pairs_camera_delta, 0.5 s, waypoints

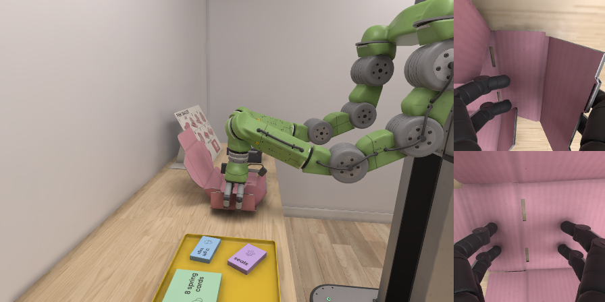R 49 118 1094, -3 97 26, -14 25 -96, 84, tips 19 -50 146, 18 50 146, -18 50 146, -18 -50 147. L 21 172 850, -8 96 27, -12 26 -96, 48, tips 18 33 131, 18 -31 131, -18 -31 131, -18 33 131. Base. Camera 418, 1 -96 -26

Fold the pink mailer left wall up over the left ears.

R: position x=+2 y=+18 z=+4 rotation rx=-0.1 ry=+0.1 rz=-0.6 grip=+7 index index_x=+0 index_y=+8 index_z=+1 middle middle_x=+0 middle_y=+1 middle_z=+0 ring ring_x=+0 ring_y=+8 ring_z=+2 | L: position x=+4 y=-43 z=+29 rotation rx=+9.5 ry=+0.4 rz=+1.5 grip=-3 thumb thumb_x=+0 thumb_y=-3 thumb_z=+0 index index_x=+0 index_y=+0 index_z=+0 middle middle_x=+0 middle_y=+0 middle_z=+0 ring ring_x=+0 ring_y=-4 ring_z=-1 | base forward=+0 left=+0 turn_left=+0.0
